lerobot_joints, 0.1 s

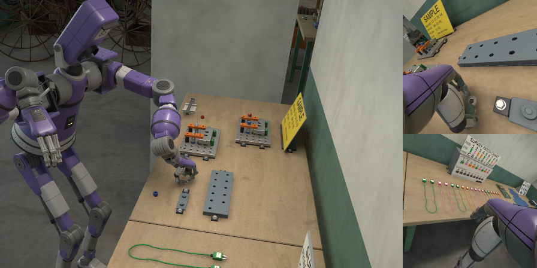R joints 137 93 -70 124 -97 101 -132, 375 -406 318, 0 0 -100, 92 -38 0, 96, tips 15 -12 123, 21 106 124, 4 106 125, -13 107 122. L joints 112 8 -108 71 63 -95 132, 582 69 5, 0 0 -100, -42 -91 0, 9, tips 18 -29 107, 18 -62 108, 6 -43 66, -10 -41 58. Torso joints 427. Base. Camera 1193 -1091 954, -38 79 -48, 88 47 7
{"right_j1.pos": 137.1, "right_j2.pos": 92.8, "right_j3.pos": -69.8, "right_j4.pos": 123.9, "right_j5.pos": -97.5, "right_j6.pos": 101.3, "right_j7.pos": -131.8, "right_grip.pos": 100, "right_thumb_x.pos": 15.0, "right_thumb_y.pos": -12.1, "right_thumb_z.pos": 123.1, "right_index_x.pos": 21.1, "right_index_y.pos": 105.7, "right_index_z.pos": 124.2, "right_middle_x.pos": 4.0, "right_middle_y.pos": 106.3, "right_middle_z.pos": 125.3, "right_ring_x.pos": -12.5, "right_ring_y.pos": 106.7, "right_ring_z.pos": 121.6, "left_j1.pos": 111.7, "left_j2.pos": 8.3, "left_j3.pos": -108.4, "left_j4.pos": 71.4, "left_j5.pos": 63.4, "left_j6.pos": -95.0, "left_j7.pos": 132.1, "left_grip.pos": 9, "left_thumb_x.pos": 17.6, "left_thumb_y.pos": -29.1, "left_thumb_z.pos": 107.0, "left_index_x.pos": 18.2, "left_index_y.pos": -62.5, "left_index_z.pos": 108.1, "left_middle_x.pos": 6.5, "left_middle_y.pos": -43.4, "left_middle_z.pos": 65.6, "left_ring_x.pos": -9.9, "left_ring_y.pos": -41.4, "left_ring_z.pos": 58.4, "t1.pos": 426.6, "forward.pos": 0.0, "left.pos": 0.0, "turn_left.pos": 0.0}

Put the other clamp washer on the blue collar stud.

{"right_j1.pos": 137.1, "right_j2.pos": 92.8, "right_j3.pos": -69.8, "right_j4.pos": 123.9, "right_j5.pos": -97.5, "right_j6.pos": 101.3, "right_j7.pos": -131.8, "right_grip.pos": 100, "right_thumb_x.pos": 14.9, "right_thumb_y.pos": -12.0, "right_thumb_z.pos": 123.1, "right_index_x.pos": 21.1, "right_index_y.pos": 105.6, "right_index_z.pos": 124.3, "right_middle_x.pos": 3.9, "right_middle_y.pos": 106.3, "right_middle_z.pos": 125.3, "right_ring_x.pos": -12.6, "right_ring_y.pos": 106.7, "right_ring_z.pos": 121.6, "left_j1.pos": 112.5, "left_j2.pos": 8.7, "left_j3.pos": -107.7, "left_j4.pos": 72.2, "left_j5.pos": 63.8, "left_j6.pos": -96.0, "left_j7.pos": 131.9, "left_grip.pos": 0, "left_thumb_x.pos": 17.5, "left_thumb_y.pos": -32.5, "left_thumb_z.pos": 105.4, "left_index_x.pos": 18.2, "left_index_y.pos": -56.5, "left_index_z.pos": 106.1, "left_middle_x.pos": 6.5, "left_middle_y.pos": -44.5, "left_middle_z.pos": 64.0, "left_ring_x.pos": -9.9, "left_ring_y.pos": -41.5, "left_ring_z.pos": 58.2, "t1.pos": 426.7, "forward.pos": 0.0, "left.pos": 0.1, "turn_left.pos": 0.0}
